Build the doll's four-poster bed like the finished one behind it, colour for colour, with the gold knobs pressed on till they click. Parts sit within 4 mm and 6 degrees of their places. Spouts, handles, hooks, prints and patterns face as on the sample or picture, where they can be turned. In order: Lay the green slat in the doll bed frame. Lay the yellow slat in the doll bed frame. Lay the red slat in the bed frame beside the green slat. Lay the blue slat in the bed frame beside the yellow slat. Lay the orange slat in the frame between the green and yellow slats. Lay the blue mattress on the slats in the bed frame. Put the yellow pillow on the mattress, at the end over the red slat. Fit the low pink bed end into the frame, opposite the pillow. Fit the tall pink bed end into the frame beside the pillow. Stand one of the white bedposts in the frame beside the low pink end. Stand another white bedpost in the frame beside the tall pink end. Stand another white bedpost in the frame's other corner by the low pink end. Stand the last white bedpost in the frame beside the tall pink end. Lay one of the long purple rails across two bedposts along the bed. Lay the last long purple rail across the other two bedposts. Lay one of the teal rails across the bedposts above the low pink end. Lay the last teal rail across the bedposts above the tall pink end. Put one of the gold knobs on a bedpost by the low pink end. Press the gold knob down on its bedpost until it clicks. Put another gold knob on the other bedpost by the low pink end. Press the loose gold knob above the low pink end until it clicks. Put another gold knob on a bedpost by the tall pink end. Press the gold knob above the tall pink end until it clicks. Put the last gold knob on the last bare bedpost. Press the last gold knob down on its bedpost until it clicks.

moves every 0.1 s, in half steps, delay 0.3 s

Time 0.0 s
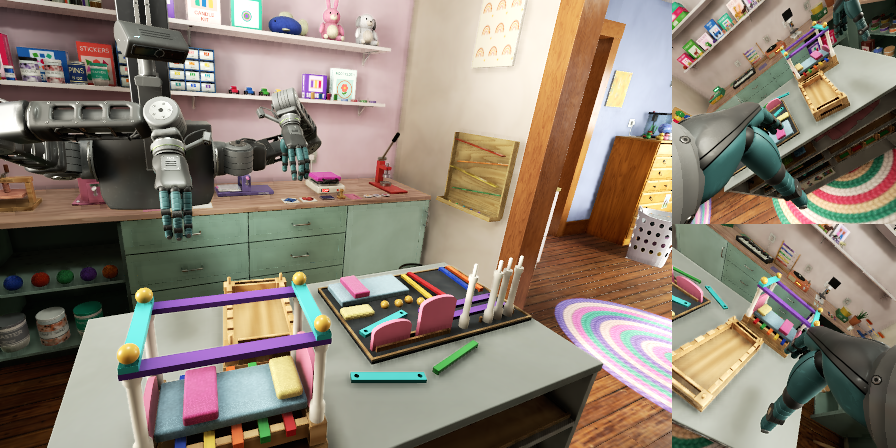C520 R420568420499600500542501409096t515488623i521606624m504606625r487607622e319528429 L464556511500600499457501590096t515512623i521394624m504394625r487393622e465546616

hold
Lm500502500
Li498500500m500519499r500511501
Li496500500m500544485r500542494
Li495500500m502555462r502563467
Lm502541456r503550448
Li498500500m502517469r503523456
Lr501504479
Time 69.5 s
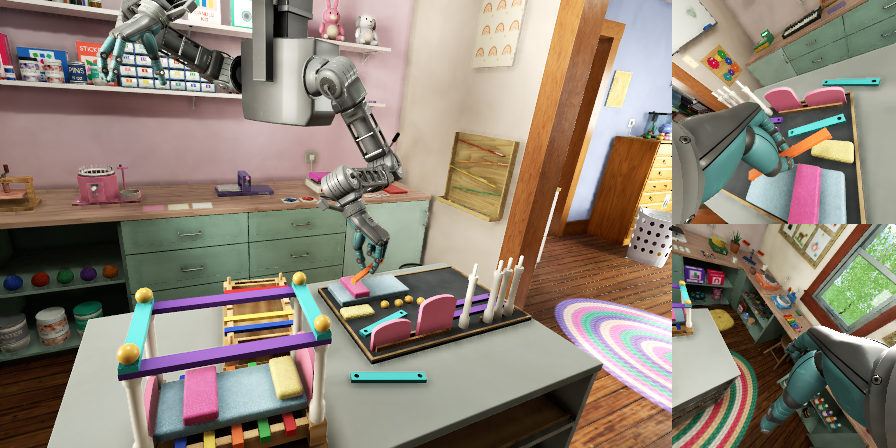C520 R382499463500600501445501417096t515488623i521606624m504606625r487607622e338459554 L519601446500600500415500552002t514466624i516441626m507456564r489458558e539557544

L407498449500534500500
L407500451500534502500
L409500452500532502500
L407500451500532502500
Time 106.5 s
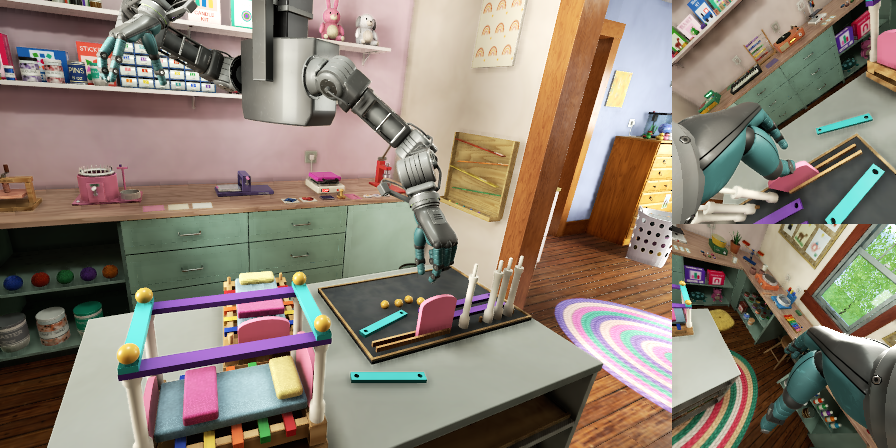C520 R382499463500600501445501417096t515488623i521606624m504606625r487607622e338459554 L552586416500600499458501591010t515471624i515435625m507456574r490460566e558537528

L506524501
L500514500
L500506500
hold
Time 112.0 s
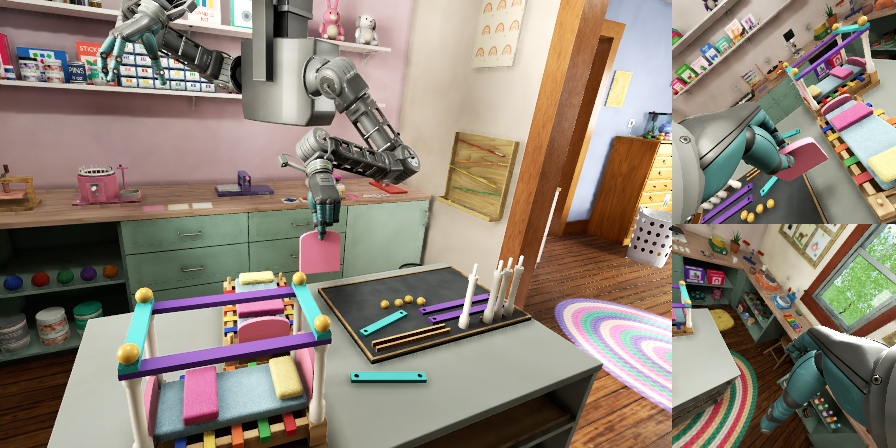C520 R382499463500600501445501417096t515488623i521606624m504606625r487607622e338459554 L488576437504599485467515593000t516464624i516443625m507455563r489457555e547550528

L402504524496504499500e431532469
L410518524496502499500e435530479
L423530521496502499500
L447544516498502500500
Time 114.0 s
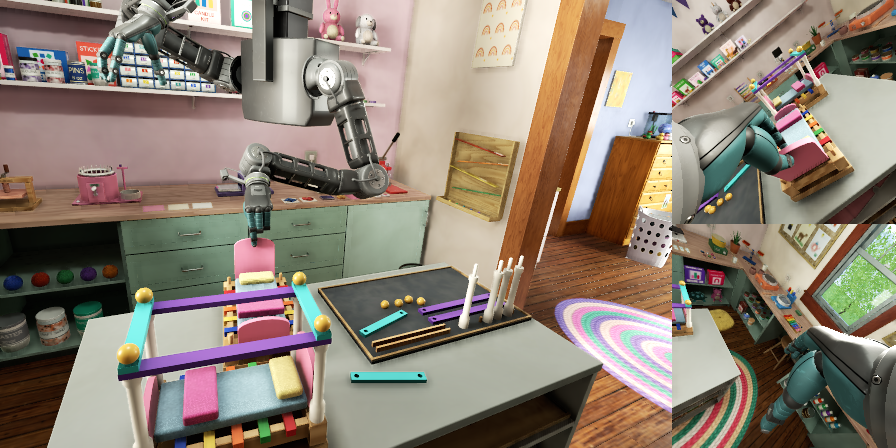C520 R382499463500600501445501417096t515488623i521606624m504606625r487607622e338459554 L450588447506597478471523593000t516464624i516443625m507455563r489457555e523563518

L500504498
L500502500
L500504502
L497504503
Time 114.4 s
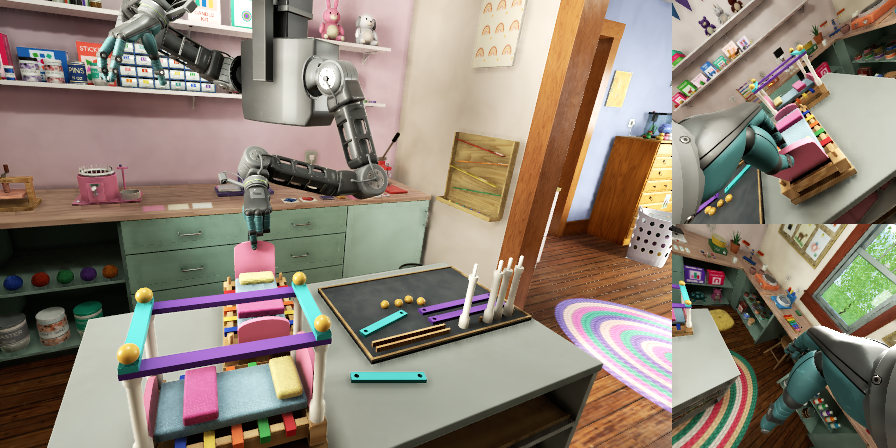C520 R382499463500600501445501417096t515488623i521606624m504606625r487607622e338459554 L451589445508597478471524593000t516464624i516443625m507455563r489457555e522563518

L499504506
L500504502502500500500
L501504494508500502500
L503502488511500505500
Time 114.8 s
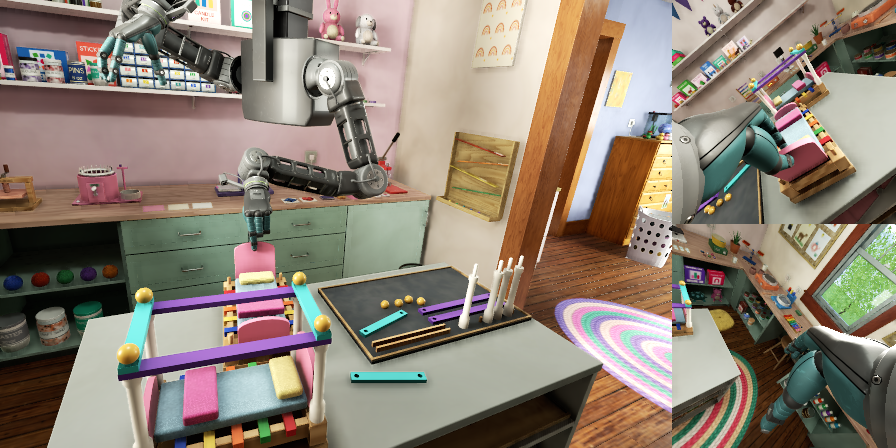C520 R382499463500600501445501417096t515488623i521606624m504606625r487607622e338459554 L450590446508597478471524593000t516464624i516443625m507455563r489457555e522563518

L503500486511500505500
L505502489512500503500
L503502488512500503500e499496487
L502504490512500503500
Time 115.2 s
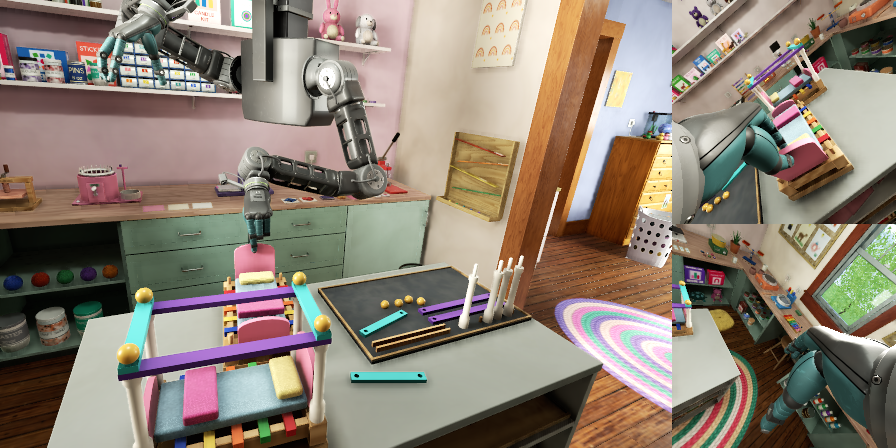C520 R382499463500600501445501417096t515488623i521606624m504606625r487607622e338459554 L451591445506598483470518594000t516464624i516443625m507455563r489457555e522563518

L504504491510500502500
L502506492507500504500
L502506492507500504500
L502506492508500502500t500491497i501507498
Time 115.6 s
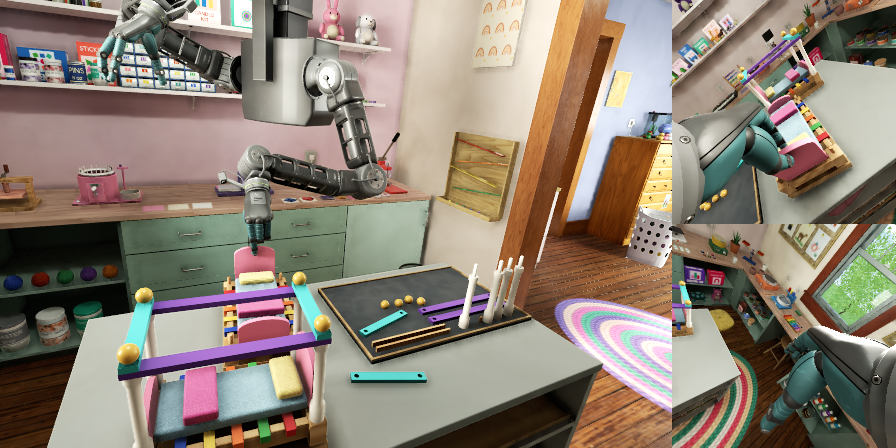C520 R382499463500600501445501417096t515488623i521606624m504606625r487607622e338459554 L451591443504600492470509595000t516464624i516443625m507455563r489457555e521562516

L502506492508500502500
L501506494
L502504499502500500500
hold
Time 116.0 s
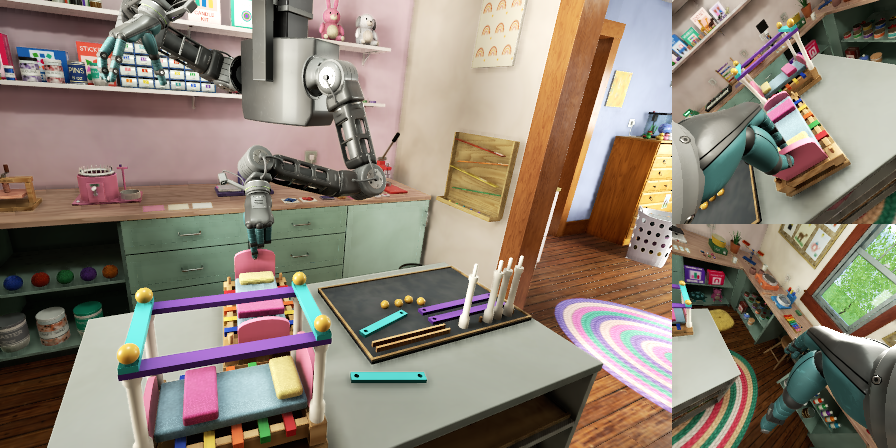C520 R382499463500600501445501417096t515488623i521606624m504606625r487607622e338459554 L452593441502600498470503595000t515463624i516443625m507455563r489457555e520562515

hold
Lt501494498i501506498
L500500500t500498499i500502499
Lt500501500i500499500
L500498500t500503500i500497500
L500482500t500505500i499495500
L504466499t500501500i500499500
L517460498t500503500i499497500m500500502r500501503
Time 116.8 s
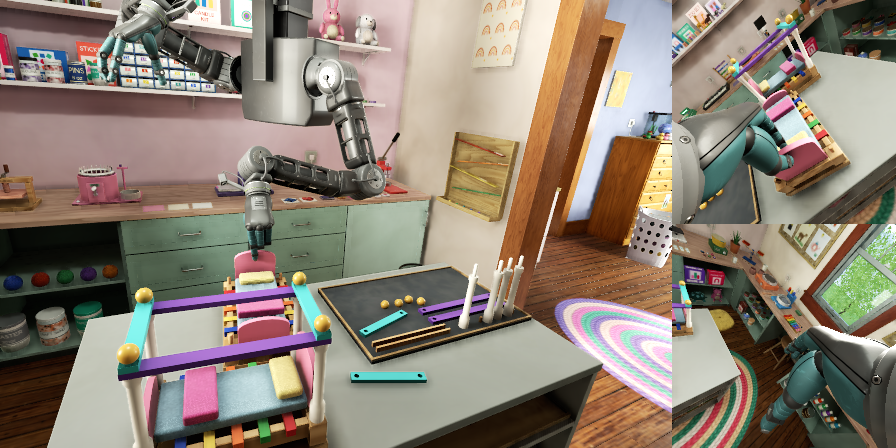C520 R382499463500600501445501417096t515488623i521606624m504606625r487607622e338459554 L452593441501600499470501595001t515464624i516442626m507455563r489457555e520562515

L534462496500502500500m500501507r501503506
L557466493t500503500m500501505r501502508
L578470492502502500500i500499500m499501507
L593474491500504500500m499500505r500500504e574468519
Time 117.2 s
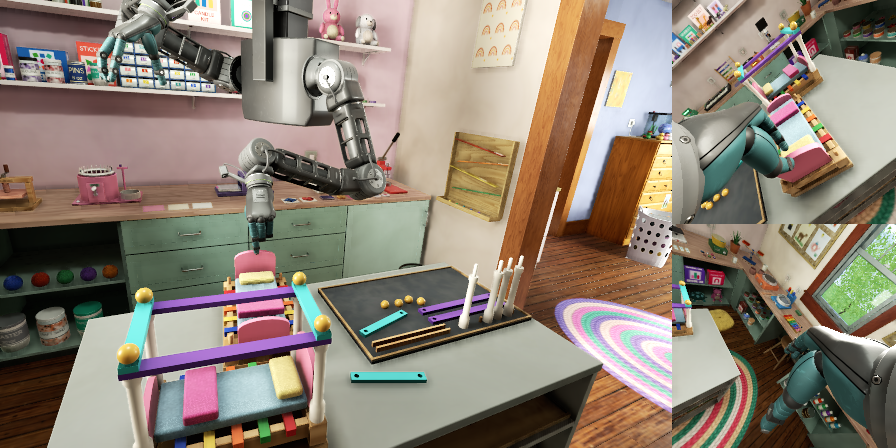C520 R382499463500600501445501417096t515488623i521606624m504606625r487607622e338459554 L454587441501600499470501595005t515467624i515438626m507455563r489457556e521562514

L597476490500504500500m499500505r500500503e578464527
L601478491m500500502
L601480491500502500500m500500502
L601482489
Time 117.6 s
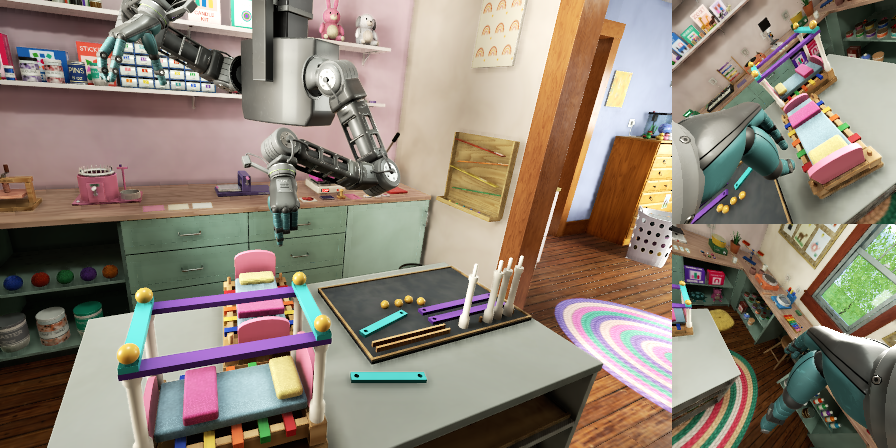C520 R382499463500600501445501417096t515488623i521606624m504606625r487607622e338459554 L469581439501600499472501596009t515470624i515436626m506457571r490460564e533557517

L601482489500502500500
L601486489500504500500
L601488489
L601488489500502498500
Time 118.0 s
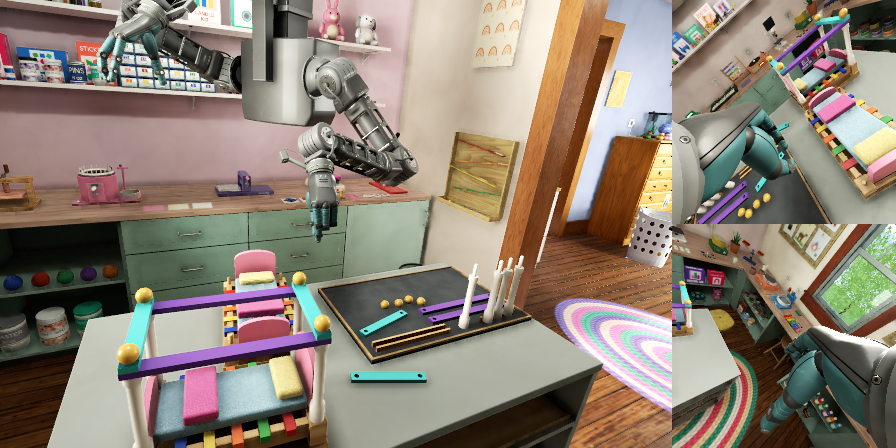C520 R382499463500600501445501417096t515488623i521606624m504606625r487607622e338459554 L492576437500600499474501597009t515470624i515436626m506457574r490460566e547550526

L601490489500502498500e522478536
L603492489500502500500e521478534
L604492487500504500500e516482528
L601494489e513484524
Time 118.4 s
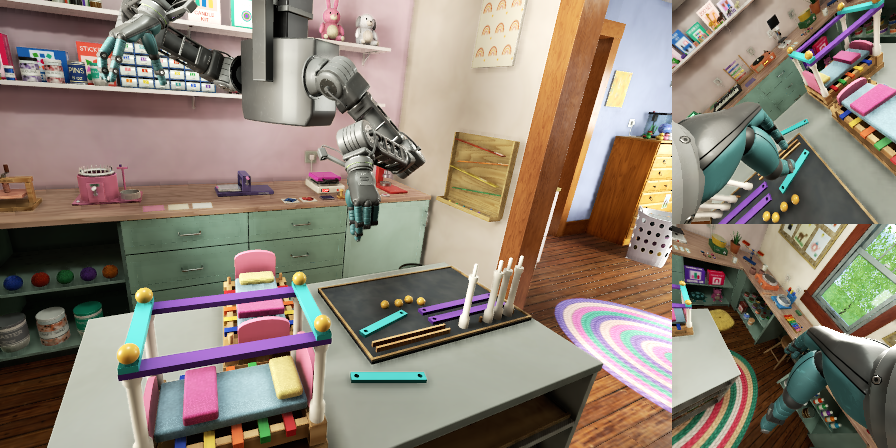C520 R382499463500600501445501417096t515488623i521606624m504606625r487607622e338459554 L514573435500600499476501597009t515470624i515436626m506456574r490460566e553545536

L601496489500502500500e512484517
L603498489500502500500e511484513
L603500489498502500500e513484507
L602500487498502500500
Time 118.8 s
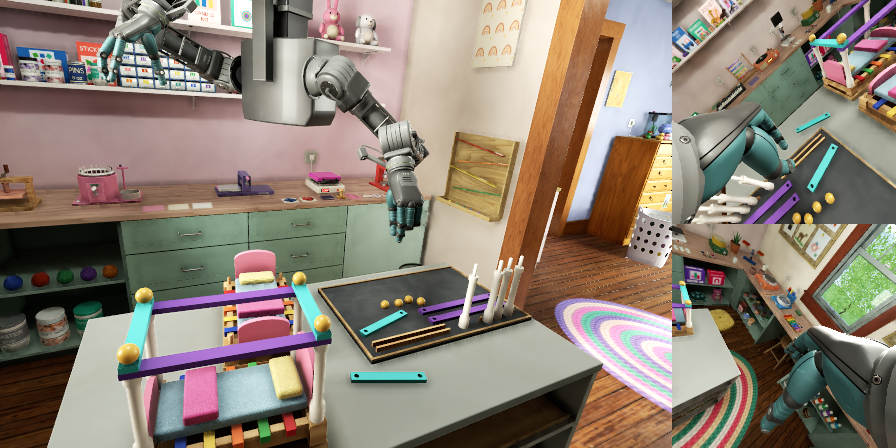C520 R382499463500600501445501417096t515488623i521606624m504606625r487607622e338459554 L537571432500600500479500598009t515470624i515436626m506456574r490460566e557541542

L601502489500504500500
L595506490
L584514491
L563522492500502498500
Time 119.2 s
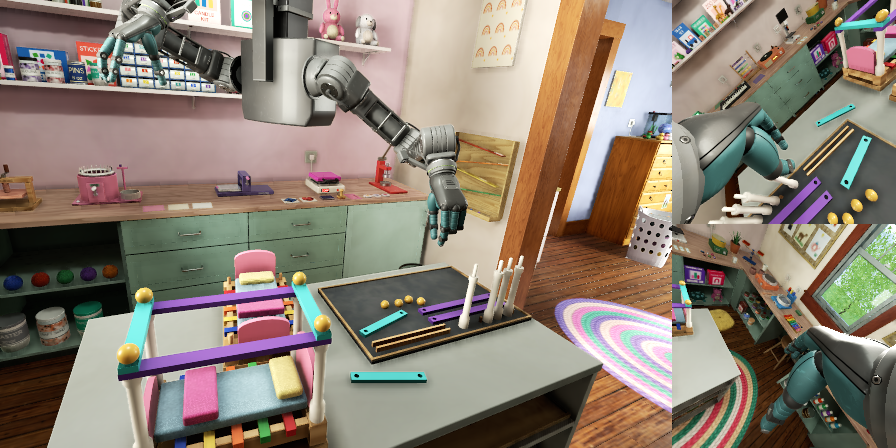C520 R382499463500600501445501417096t515488623i521606624m504606625r487607622e338459554 L559571430500600499480501598009t515470624i515436626m506456574r490460566e559537544

L542526496
L519526498
L504524499
L500516500
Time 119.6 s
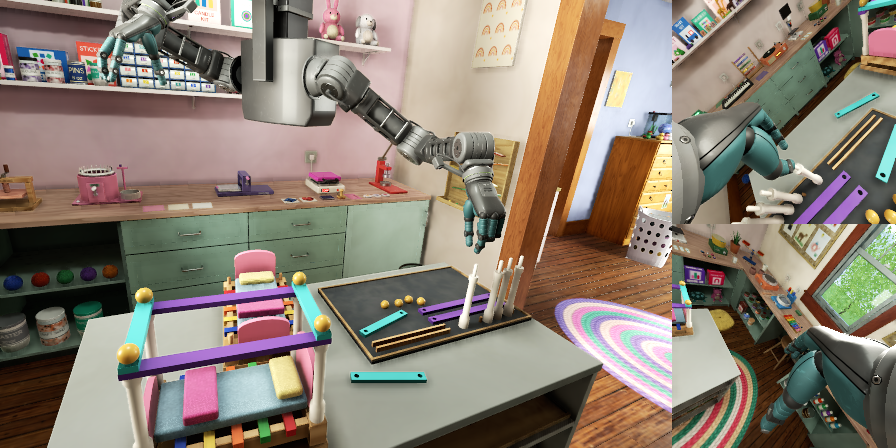C520 R382499463500600501445501417096t515488623i521606624m504606625r487607622e338459554 L578574428500600500482500598009t515470624i515436626m506456574r490460566e561535541

hold
hold
L500500500
hold
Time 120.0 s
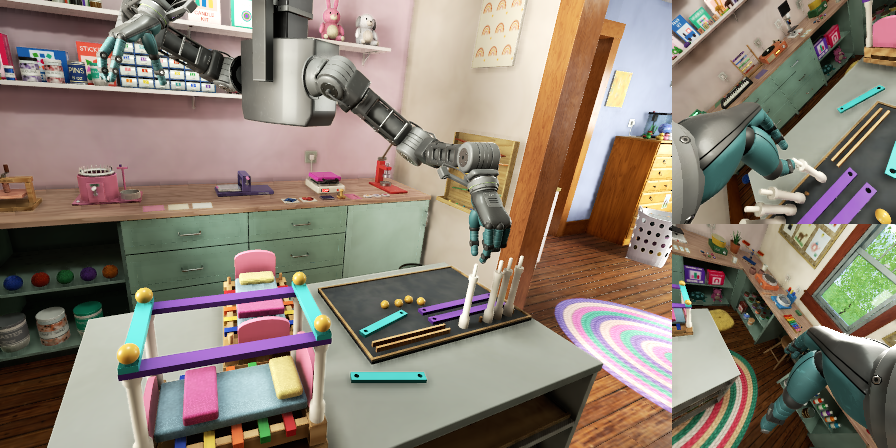C520 R382499463500600501445501417096t515488623i521606624m504606625r487607622e338459554 L580579428500600500483500598009t515470624i515436626m506456574r490460566e560536541

hold
L500508500500500502500
L500518502
L500524502
L500524500
L500524500
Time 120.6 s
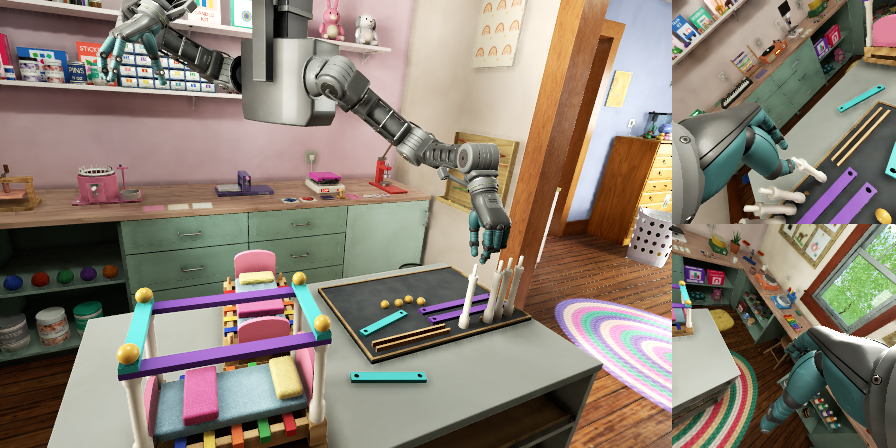C520 R382499463500600501445501417096t515488623i521606624m504606625r487607622e338459554 L580579428500600500483500598009t515470624i515436626m506456574r490460566e560536541

L500524500
L500522500
L500520500
L500512500
